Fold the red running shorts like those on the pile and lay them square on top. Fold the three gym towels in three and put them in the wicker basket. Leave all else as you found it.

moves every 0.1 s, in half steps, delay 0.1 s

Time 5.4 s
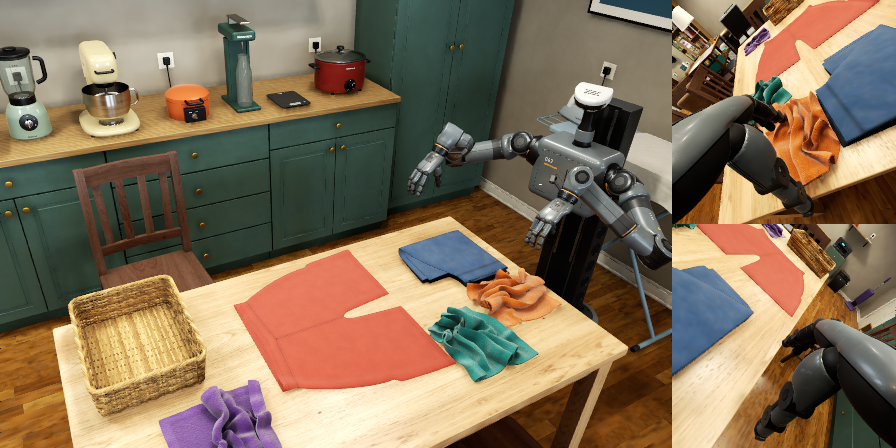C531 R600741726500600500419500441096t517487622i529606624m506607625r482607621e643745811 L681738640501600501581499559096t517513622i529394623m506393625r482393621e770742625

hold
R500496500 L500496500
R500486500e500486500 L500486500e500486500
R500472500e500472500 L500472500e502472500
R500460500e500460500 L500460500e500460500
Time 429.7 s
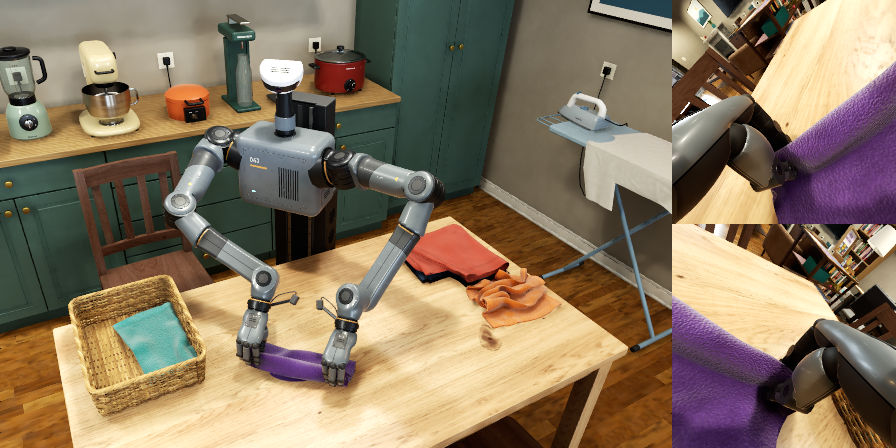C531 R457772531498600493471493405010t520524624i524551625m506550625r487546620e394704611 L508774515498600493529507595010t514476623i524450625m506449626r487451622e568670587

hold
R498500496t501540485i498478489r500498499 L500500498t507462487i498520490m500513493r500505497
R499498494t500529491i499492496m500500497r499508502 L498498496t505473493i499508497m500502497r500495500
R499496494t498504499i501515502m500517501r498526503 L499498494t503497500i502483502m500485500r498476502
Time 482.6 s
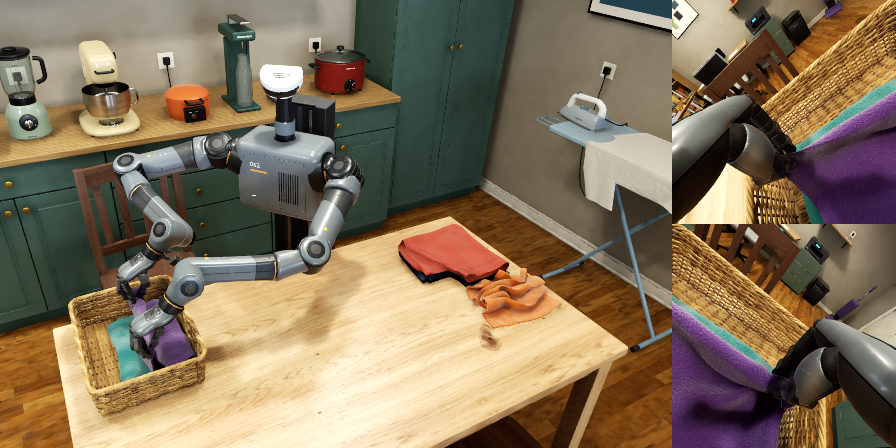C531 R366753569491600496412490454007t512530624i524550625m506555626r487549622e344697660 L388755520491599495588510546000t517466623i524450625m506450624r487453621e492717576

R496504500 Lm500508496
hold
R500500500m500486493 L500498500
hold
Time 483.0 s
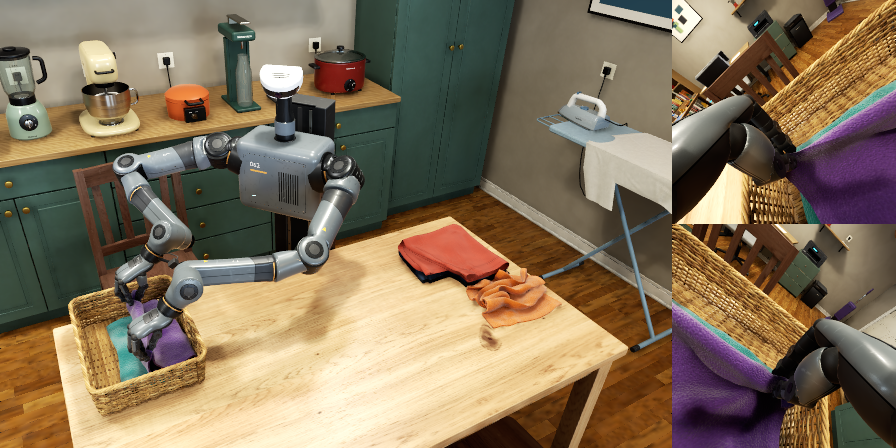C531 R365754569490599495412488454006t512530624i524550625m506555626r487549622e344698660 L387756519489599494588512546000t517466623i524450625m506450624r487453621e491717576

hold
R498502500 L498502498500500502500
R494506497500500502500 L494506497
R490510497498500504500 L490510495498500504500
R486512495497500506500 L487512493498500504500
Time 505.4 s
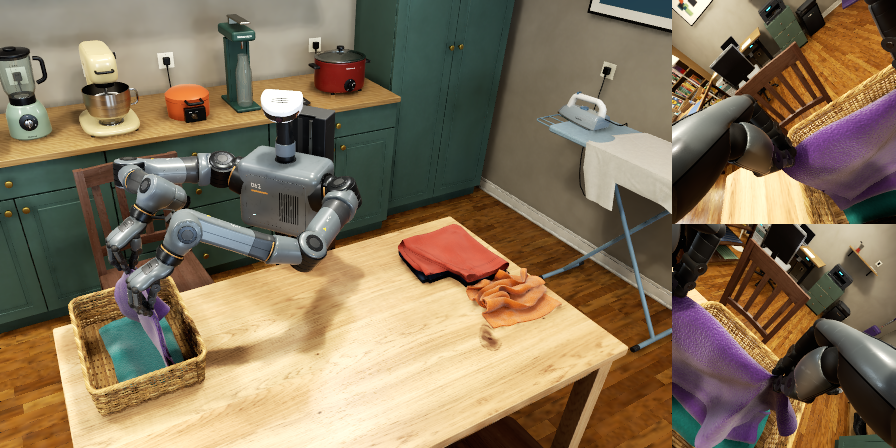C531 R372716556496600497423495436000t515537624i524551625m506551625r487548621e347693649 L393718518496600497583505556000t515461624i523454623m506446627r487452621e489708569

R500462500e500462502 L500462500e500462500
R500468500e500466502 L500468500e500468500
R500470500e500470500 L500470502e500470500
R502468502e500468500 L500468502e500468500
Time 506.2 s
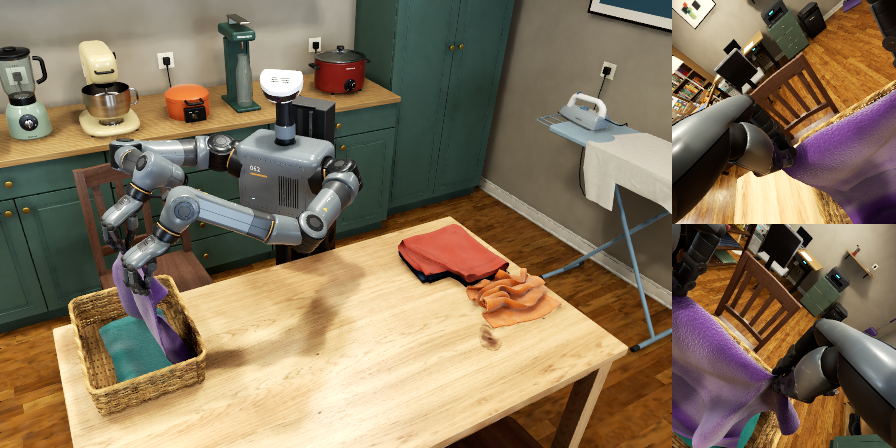C531 R372700556496600497423495436000t515537624i524551625m506551625r487548621e347677649 L393702518496600497583505556000t515461624i523454623m506446627r487452621e489693569

R500464500e500464500 L500464500e498464500
R500462500e500464500 L500462500e498462500
R502464500e500464502 L500464500e500464502
R502460502e500460502 L500460502e500460500
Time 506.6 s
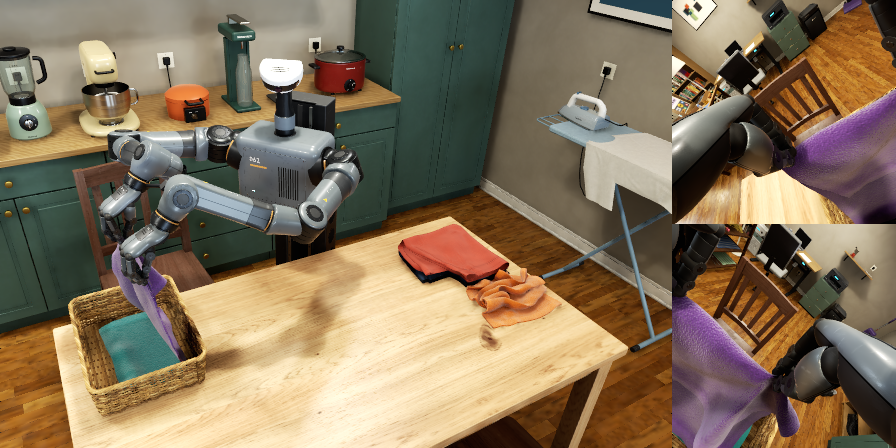C531 R372692556496600497423495436000t515537624i524551625m506551625r487548621e347670649 L394693518496600497583505556000t515461624i523454623m506446627r487452621e489685569

R500462500e500462502 L500462502e500462500
R500462500e500464500 L502462500e500464500
R500464500e500464500 L502464500e500464500
R500458500e500460500 L500460500e500460500
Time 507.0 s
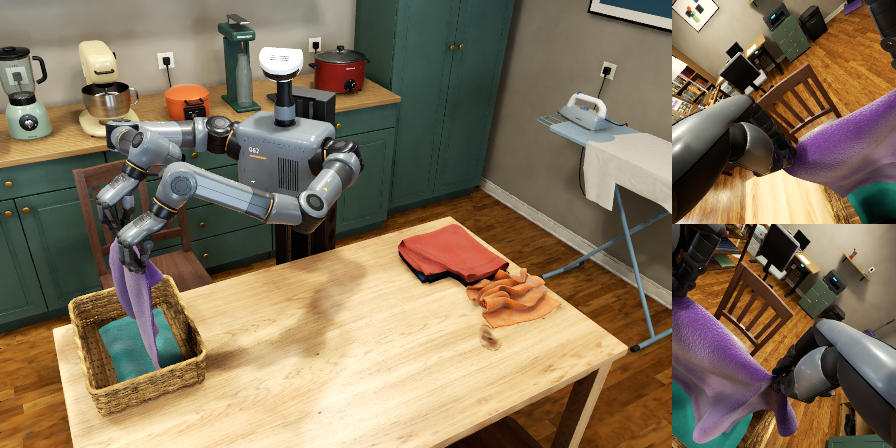C531 R372684556496600497423495436000t515537624i524551625m506551625r487548621e347662649 L394685518496600497583505556000t515461624i523454623m506446627r487452621e489677569

R502460502e500460502 L500460500e500460500
R502464502e500466502 L500464500e500464502
R500462500e500462500 L500462500e500462500
R500464500e500464500 L500464500e500464500
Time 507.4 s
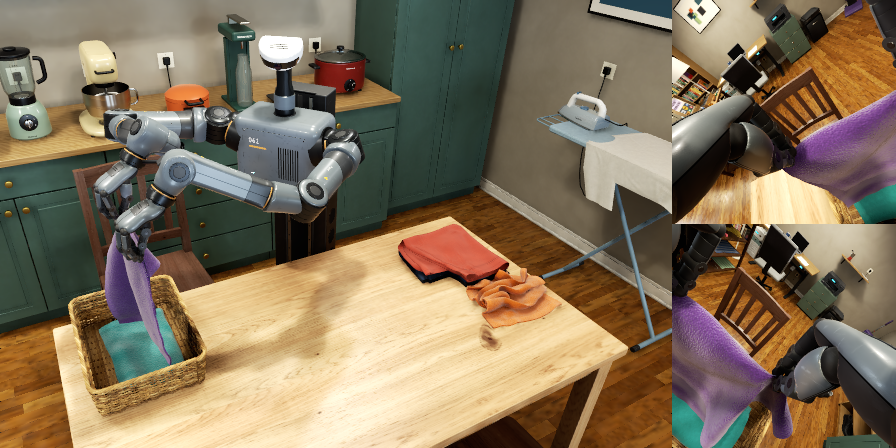C531 R372675556496600497423495436000t515537624i524551625m506551625r487548621e347654649 L394677518496600497583505556000t515461624i523454623m506446627r487452621e489669569

R500464500e500466500 L502464500e500466500
R500464500e500464500 L502464502e500464500
R500458500e500458500 L500458502e500458500
R502456502e500458500 L500458500e500456500
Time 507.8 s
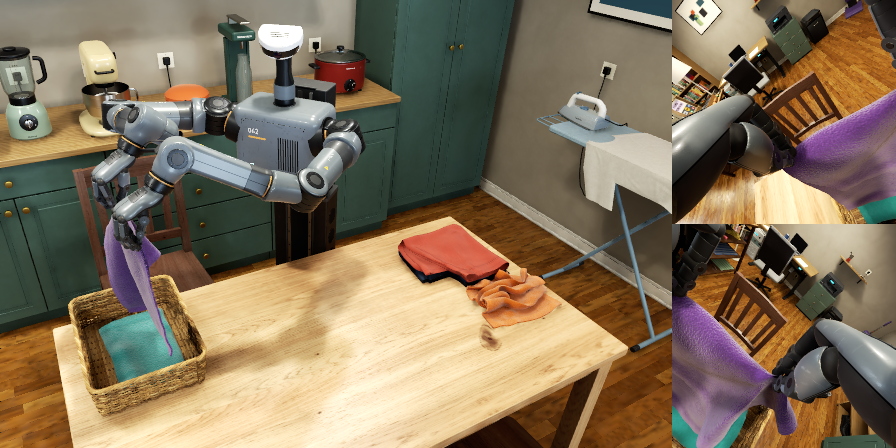C531 R372668556496600497423495436000t515537624i524551625m506551625r487548621e347646649 L394669518496600497583505556000t515461624i523454623m506446627r487452621e489661569

R502454502e500456500 L500456500e500456500
R500458500e500458500 L502458500e500458500
R500464500e500458502 L502462500e502462500
R500472500e498464504 L500472500e502466500
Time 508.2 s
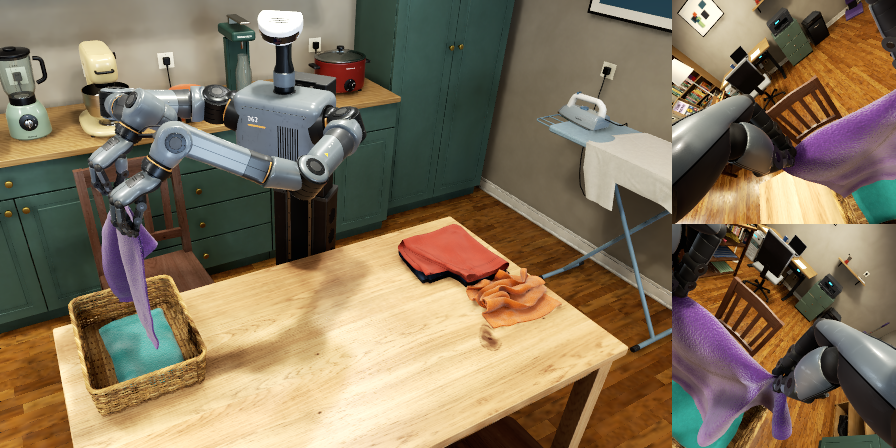C531 R372658556496600497423495436000t515537624i524551625m506551625r487548621e347636649 L394660518496600497583505556000t515461624i523454623m506446627r487452621e489652569

R500480500e498474502 L500482500e502476498
R500488500 L500488502
hold
hold
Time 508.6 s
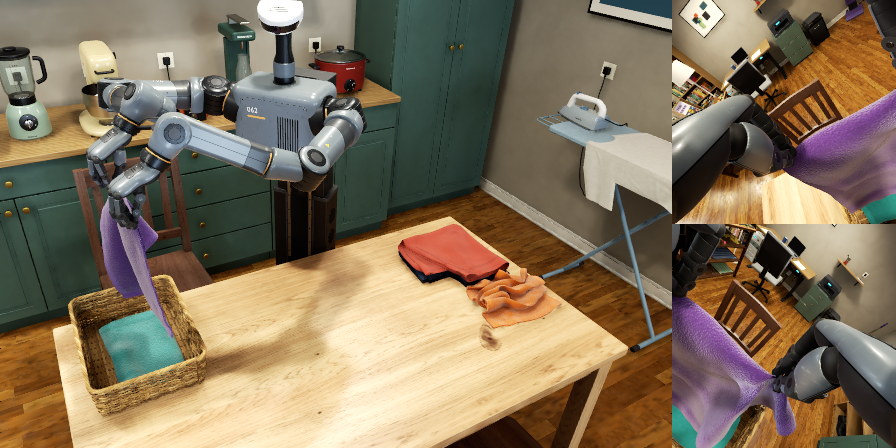C531 R372654556496600497423495436000t515537624i524551625m506551625r487548621e347631649 L394656518496600497583505556000t515461624i523454623m506446627r487452621e489647569

hold
hold
hold
hold
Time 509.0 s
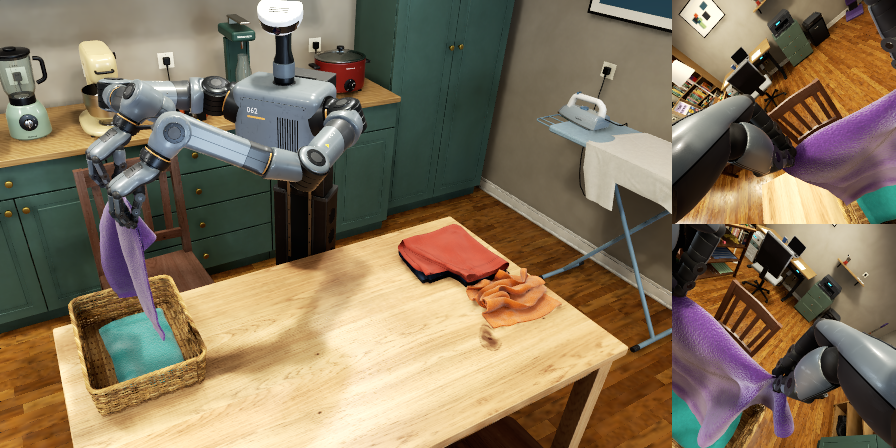C531 R372654556496600497423495436000t515537624i524551625m506551625r487548621e347631649 L393655518496600497583505556000t515461624i523454623m506446627r487452621e489647569

L500500500
hold
hold
hold
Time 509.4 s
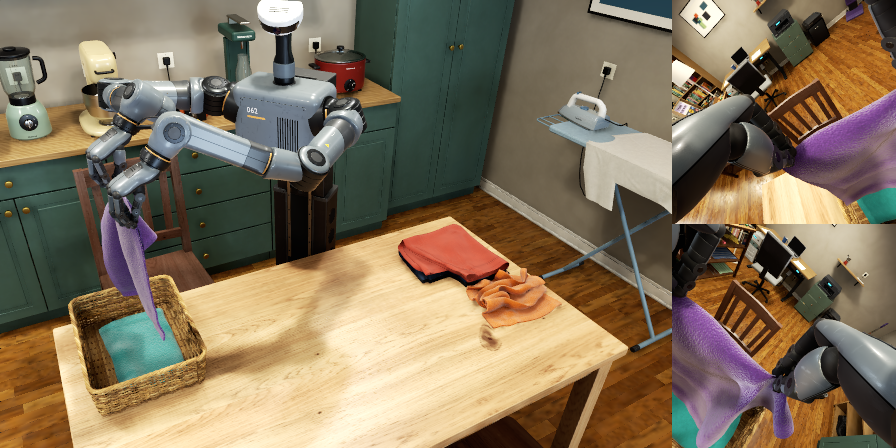C531 R372654556496600497423495436000t515537624i524551625m506551625r487548621e347631649 L393656518496600497583505556000t515461624i523454623m506446627r487452621e489647569

hold
hold
hold
hold
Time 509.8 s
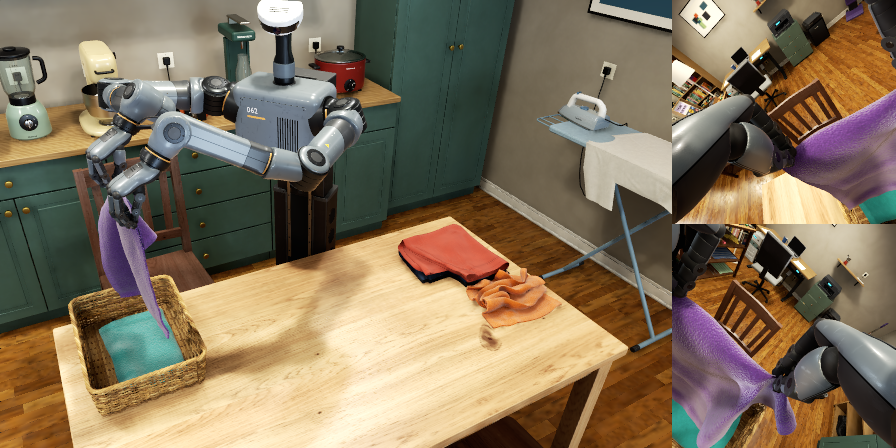C531 R372654556496600497423495436000t515537624i524551625m506551625r487548621e347631649 L393656518496600497583505556000t515461624i523454623m506446627r487452621e489647569

hold
hold
hold
hold
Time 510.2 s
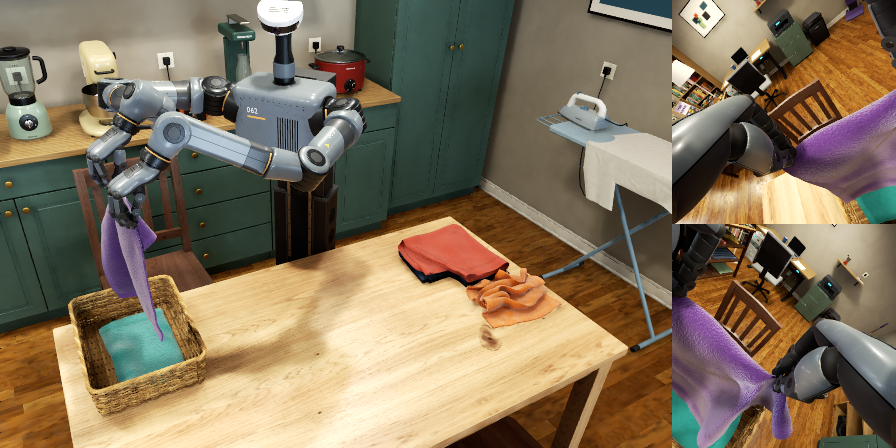C531 R372654556496600497423495436000t515537624i524551625m506551625r487548621e347631649 L393656518496600497583505556000t515461624i523454623m506446627r487452621e489647569

hold
hold
hold
hold
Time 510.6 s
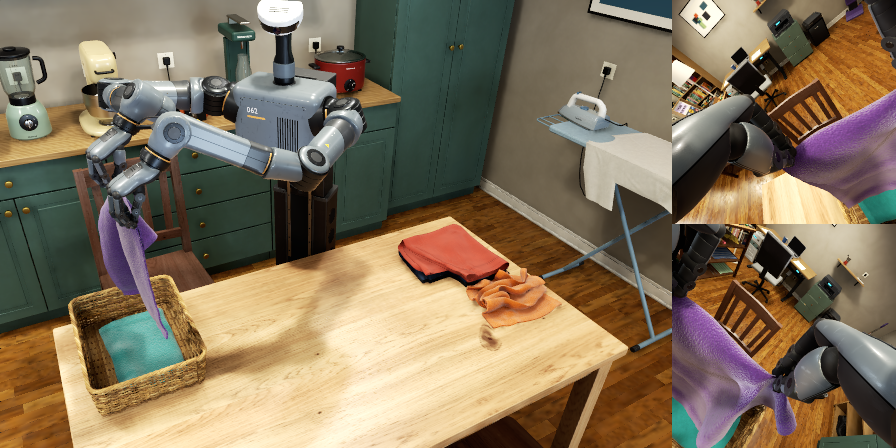C531 R372654556496600497423495436000t515537624i524551625m506551625r487548621e347631649 L393656518496600497583505556000t515461624i523454623m506446627r487452621e489647569

hold
hold
hold
hold
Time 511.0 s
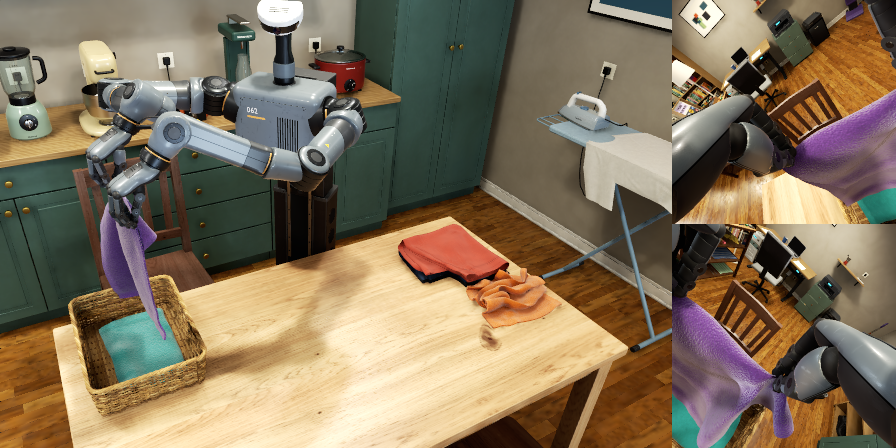C531 R372654556496600497423495436000t515537624i524551625m506551625r487548621e347631649 L393656518496600497583505556000t515461624i523454623m506446627r487452621e489647569

hold
hold
hold
hold
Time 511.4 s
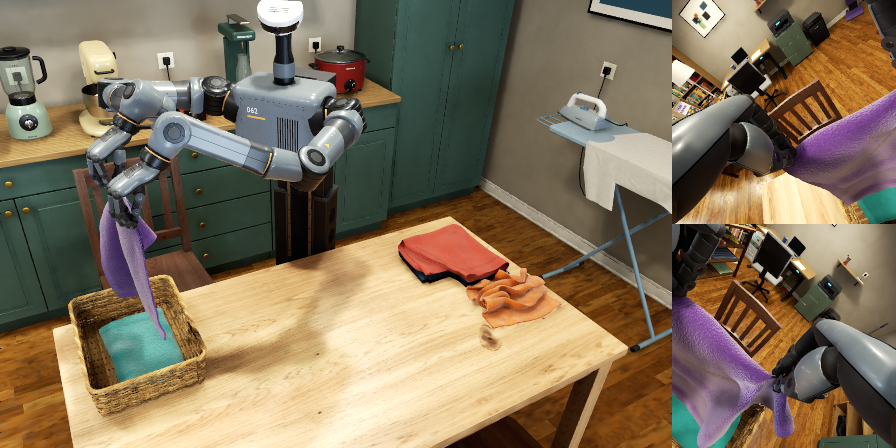C531 R372654556496600497423495436000t515537624i524551625m506551625r487548621e347631649 L393656518496600497583505556000t515461624i523454623m506446627r487452621e489647569

hold
hold
hold
hold
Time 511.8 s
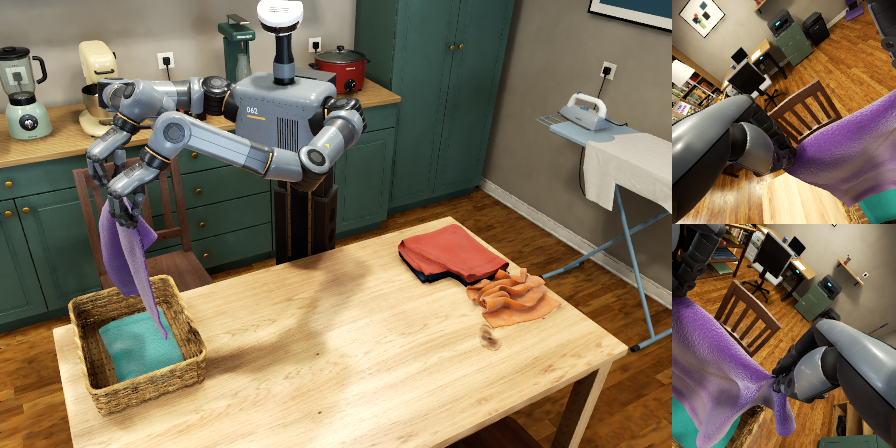C531 R372654556496600497423495436000t515537624i524551625m506551625r487548621e347631649 L393656518496600497583505556000t515461624i523454623m506446627r487452621e489647569

hold
hold
hold
hold
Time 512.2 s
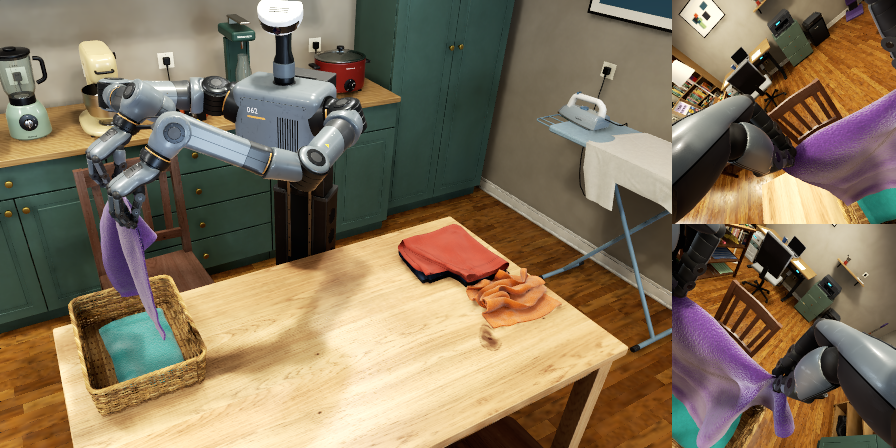C531 R372654556496600497423495436000t515537624i524551625m506551625r487548621e347631649 L393656518496600497583505556000t515461624i523454623m506446627r487452621e489647569

hold
hold
hold
R507498495 L509498495500498500500
R513498489500498500500 L515496489
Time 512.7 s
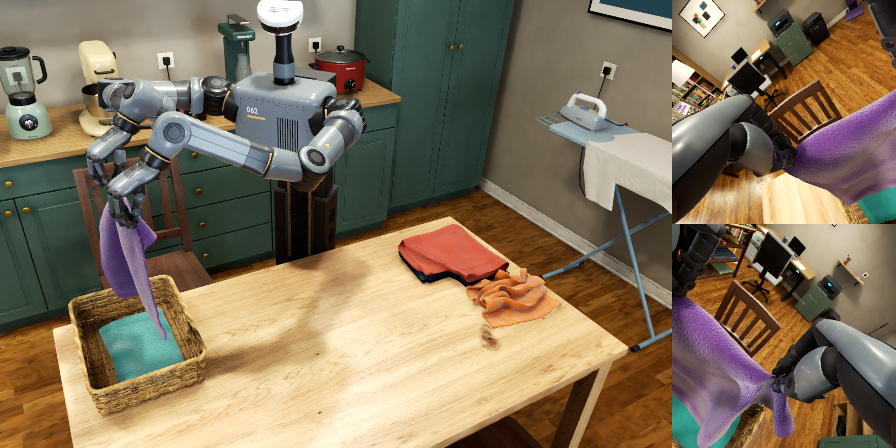C531 R372654556496600497423495436000t515537624i524551625m506551625r487548621e347631649 L393656518496600497583505556000t515461624i523454623m506446627r487452621e489647569

R520496480500496500500 L524496482500496500500
R525496474500494500500 L532496479500494500500
R531494467498492500500 L543494472500492500500
R538494463498490500500 L547494468502492500500
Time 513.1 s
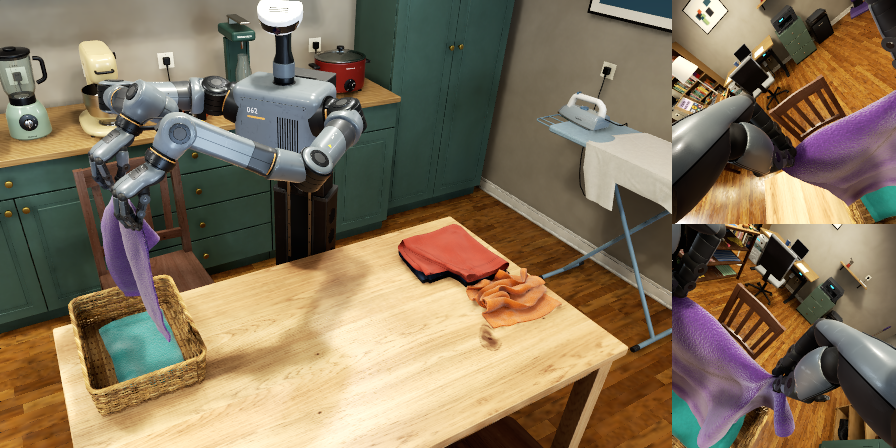C531 R375653552496600497425495434000t515537624i524551625m506551625r487548621e349631645 L398655515496600497581505558000t515461624i523455623m506446627r487452621e492647568

R540494462500490500500 L549496470502490500500
R538496463500492500500 L549496472500490500500
R538496463498490500500 L551496473500490500500
R539498466498490500500 L551498475500492500500
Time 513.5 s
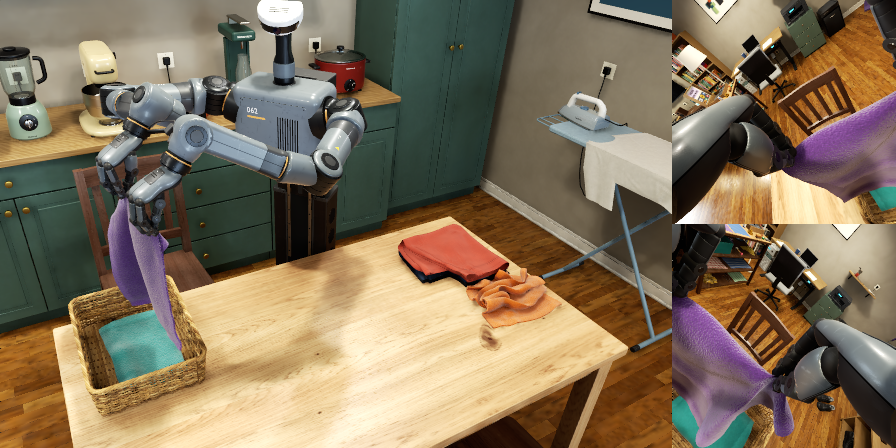C531 R383652544497600497430495429000t515537624i524551625m506551625r487548621e353631636 L408654508496600497577505564000t515461624i523455623m506446627r487452621e498648566

R539500467498490500500e523494470 L552500477500490500500
R541498468498490502500 L552498479500490500500
R541498468498488502500 L554500479500488500500
R543500470500488500500 L556498479498488500500
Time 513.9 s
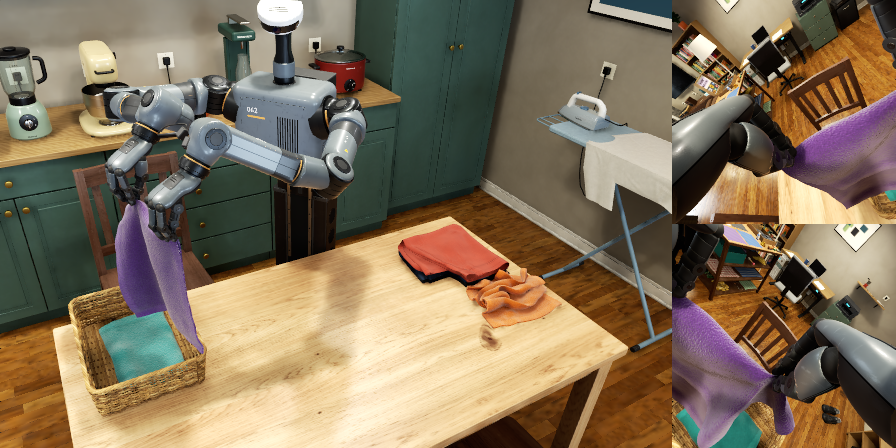C531 R392652536497600495435494424000t515537624i524551625m506551625r487548621e358631630 L419654503496600497572505569000t515461624i523455623m506446627r487452621e505650565

R543500470500488500500 L556500481498488500500
R543500470498488500500 L556500483500490500500
R543498470498488500500 L556500483500490500500
R543498470498488502500 L556498481500488500500
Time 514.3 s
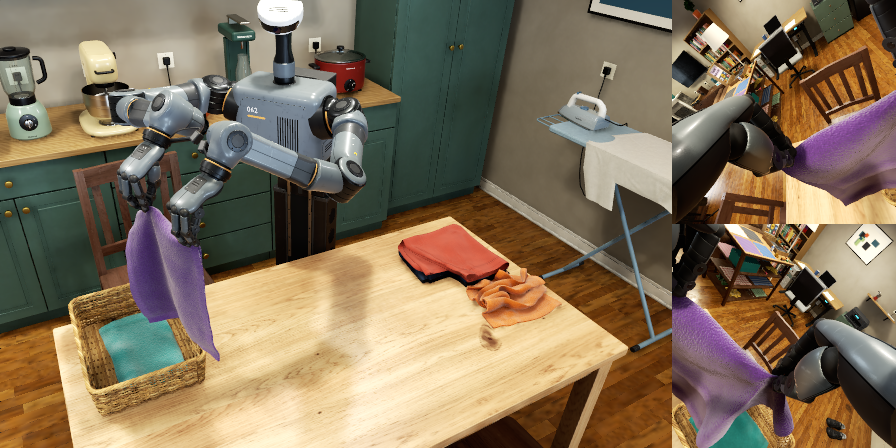C531 R401652529497600495442494419000t515537624i524551625m506551625r487548621e364631623 L431654499496600495566506575000t515461624i523455623m506446627r487452621e513652565

R543500470498490502500 L556500481500488500500
R545500470498490500500e532492475 L556500481498488502500
R545500468498488500500e532492477 L556500483498488502500
R545500468496488502500e532494479 L558500481498488500500
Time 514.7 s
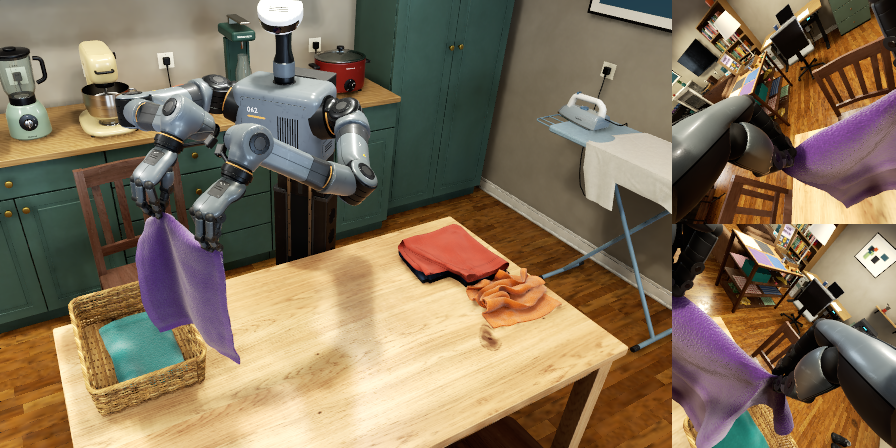C531 R411652523497600494449493414000t515537624i524551625m506551625r487548621e371630618 L443654494496600494559507580000t514461624i523455623m506445627r487452621e520654565

R545500468496488502500 L556500481498488500500
R545500466498488500500 L556502481500488500500
R545500466498488500500 L556502483500488502500
R545502468498488502500 L556502483498488502500
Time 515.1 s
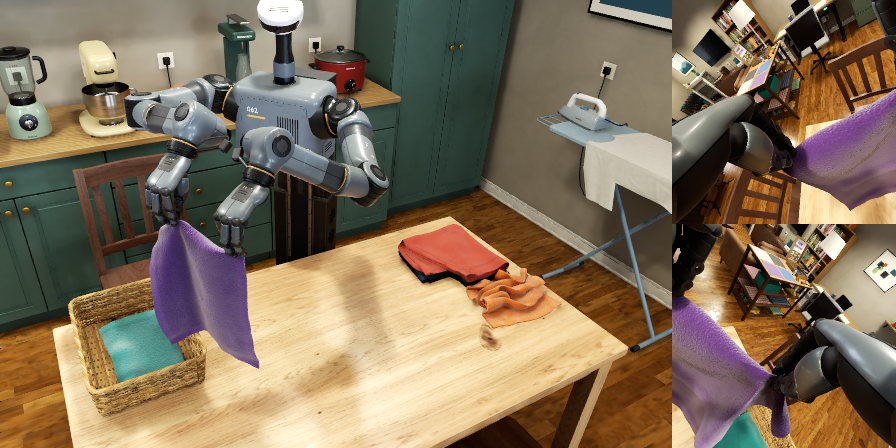C531 R419652516496600492456491411000t515537624i524551625m506551625r487548621e379629613 L454654491496600493553509585000t514461624i523455623m506445627r487452621e527655566

R545504470498486502500 L554502485498488500500e535502509
R545502472496488500500 L554502485498488500500
R543504472496488500500 L551504487498490500500
R543508474498488500500 L551508489498490500500
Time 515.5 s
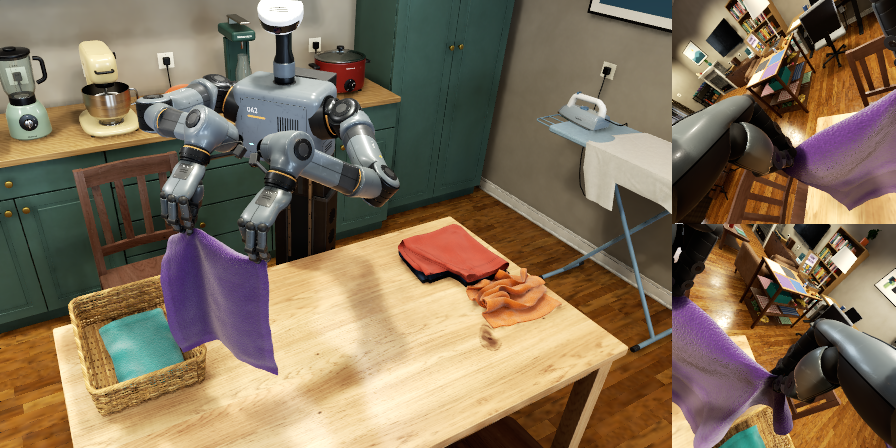C531 R430653508497600491465490407000t515537624i524551625m506551625r487548621e388629609 L467655486496599491544510589000t514460624i523455623m506445627r487452621e534656568

R543512474498490500500 L551514489500490500500
R542516476498492500500 L551518489500490502500
R542522476496490502500 L549524489498490502500
R542528478496490502500 L547528490498490500500
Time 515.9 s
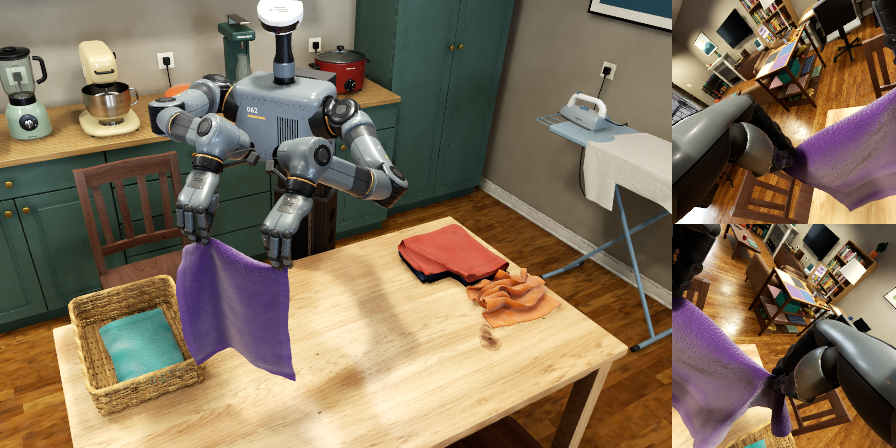C531 R439656502498599490473489404000t515537624i524551625m506551625r487548621e397630606 L478658484496599490537511592000t514460624i523455623m506445628r487452621e540658570

R542534478498490500500e541510492 L547532492498490500500
R540536478498490500500e541508494 L547536490498490500500
R540538480498490500500 L547540490498490500500
R540540482498490500500 L545540492500490500500
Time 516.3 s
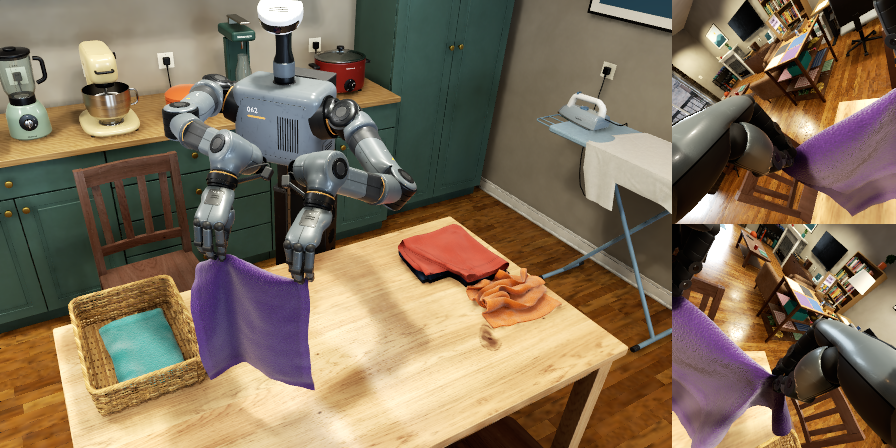C531 R448663497498599488480488403000t516537624i524551625m506551625r487548621e406632604 L489665481496599488530513595000t514460624i523455623m506445628r487452621e546662574

R536536483498492500500 L539538496500492500500
R529530487498494502500 L530532497498494500500
R521522492498496500500 L522524498498496500500
R513516495498496500500 L516516499500496500500
